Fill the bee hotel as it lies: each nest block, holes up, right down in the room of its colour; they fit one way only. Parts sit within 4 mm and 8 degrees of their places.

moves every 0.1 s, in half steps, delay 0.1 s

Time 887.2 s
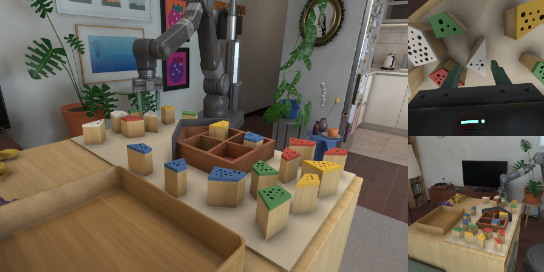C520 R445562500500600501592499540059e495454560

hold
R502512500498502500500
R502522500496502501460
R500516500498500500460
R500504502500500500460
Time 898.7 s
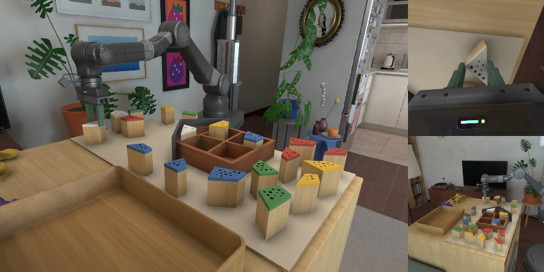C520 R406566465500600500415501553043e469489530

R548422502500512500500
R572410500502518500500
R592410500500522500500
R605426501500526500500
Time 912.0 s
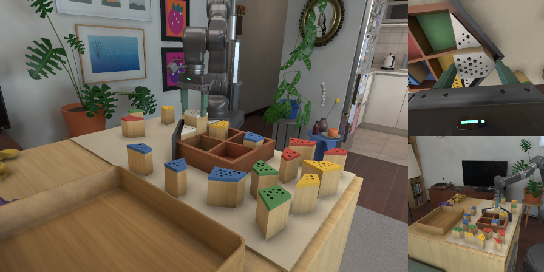C520 R491554462500600499426500568079e514460545

R498526502
R498518502
R498512502
R500506502
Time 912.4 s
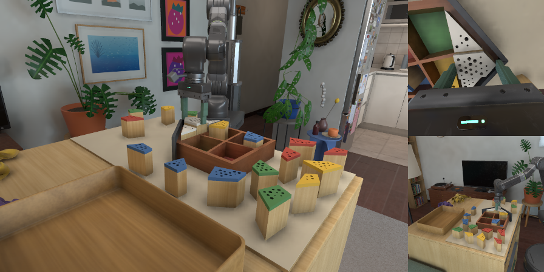C520 R491561461500600499426500568079e513462542

hold
hold
hold
R498498502500500498510
R498498502500500498505
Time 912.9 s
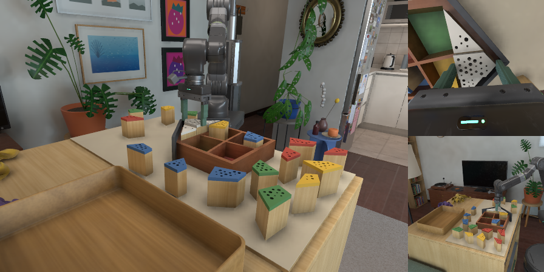C520 R491562461500600499426500568079e513462542

hold
hold
hold
R500498502
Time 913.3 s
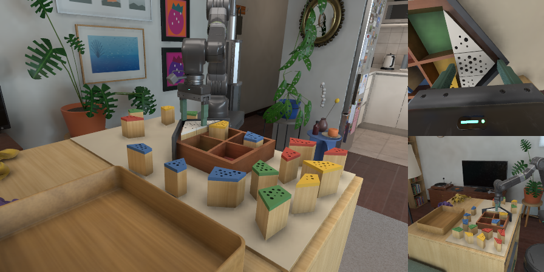C520 R491562462501600499426501568084e513462542

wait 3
R497484503
R486470501
R461464499
R431468495502498502500
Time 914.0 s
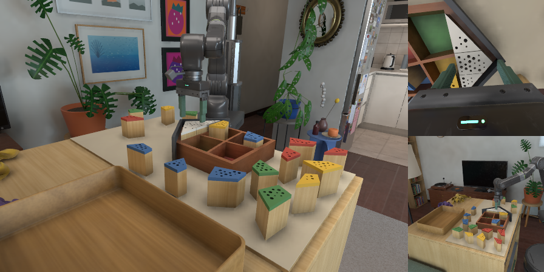C520 R488558461501600499426501568084e513461543

R404480491502496502500
R389494490500496500500
R383498489500496500500
R383498489500496500500
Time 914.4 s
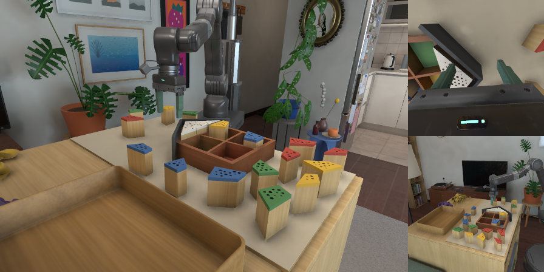C520 R467554459501600500425500566084e504465540

R387500490500496502500
R396500493498496502500
R423498495498496502500
R450498497
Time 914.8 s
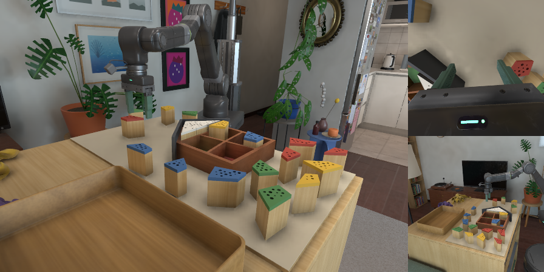C520 R444554456500600500423500563084e492473534

R477498499
R494500501500500500500
hold
hold
hold
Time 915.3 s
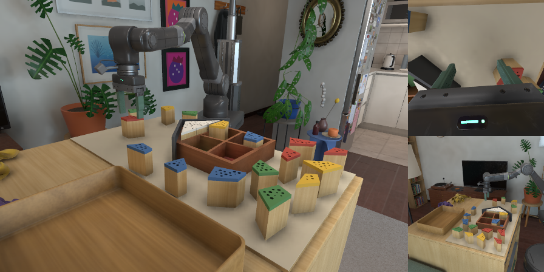C520 R439555456500600500422500563084e488476532

hold
R502498500
R504496499
hold
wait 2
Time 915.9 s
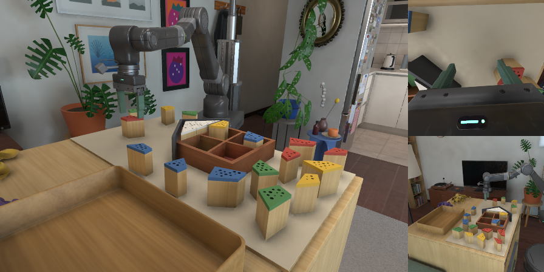C520 R439554455500600500422500563084e488476532

hold
B502504500
B505512500
B509522500
B513530500
B517538500
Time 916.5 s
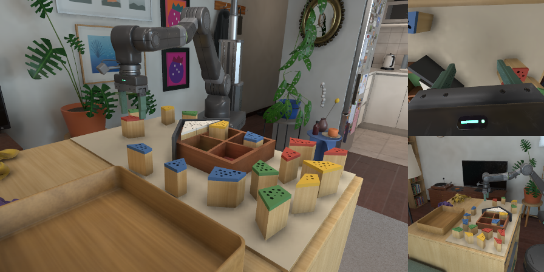C520 R443554452500600500422500563084e492476528

B520544501
B522550501
B524555501
B526559500
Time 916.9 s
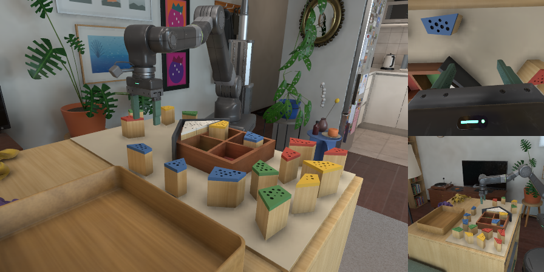C520 R459554434500600500422500563084e511476508

B527562500
B528563500
B528563501
B527561501
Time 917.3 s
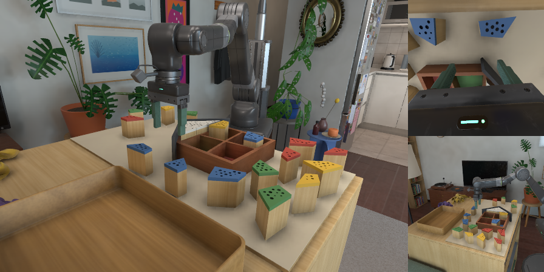C520 R477554415500600500422500563084e526476492

B525559501
B524555500
B522550500
R498500502 B520544500
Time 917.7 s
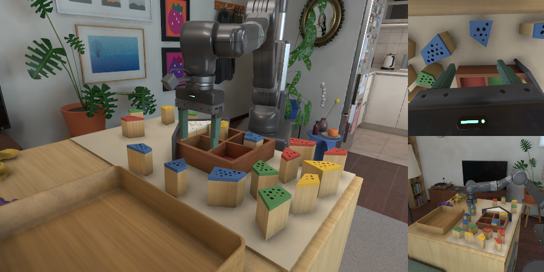C520 R499554392500600500422500562084e550476467

B516538501
B513530501
B509521500
B506512500
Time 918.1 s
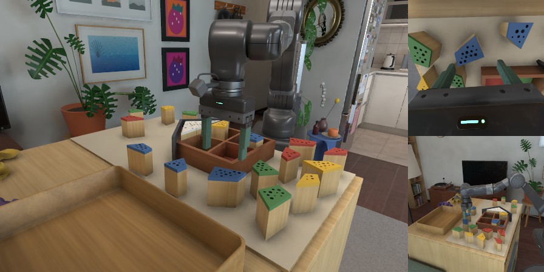C520 R512554380500600500422499562084e560476457

hold
hold
hold
hold
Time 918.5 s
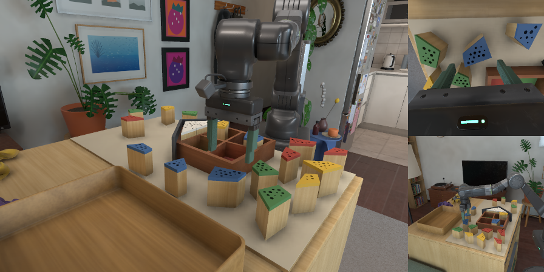C520 R512554379500600500422500562084e561476456

hold
R500514502
R498530502
R497536503500498500500
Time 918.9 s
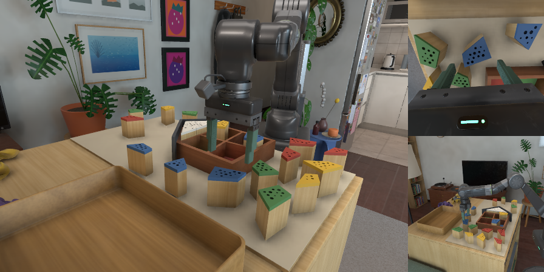C520 R512556379500600500422500562084e561476455

R499532504
R501520504
R500506502
hold
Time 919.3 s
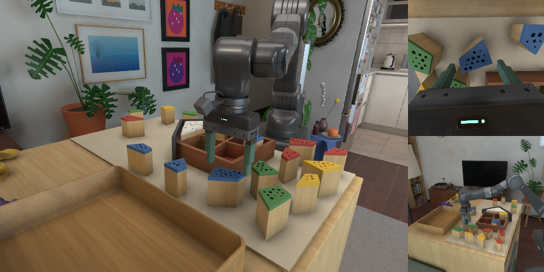C520 R512562379500600500421500562084e560478454

hold
R500516502
R500532502498502498500
R500530500
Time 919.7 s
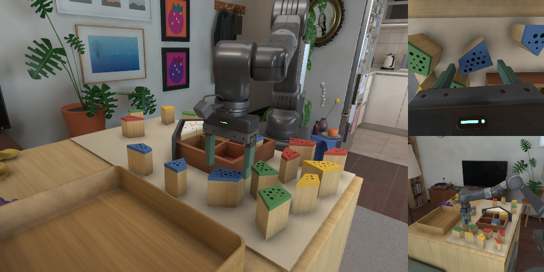C520 R512566379500600500422500562084e559479453

R500512500
R500502502
hold
R500498502500500502460
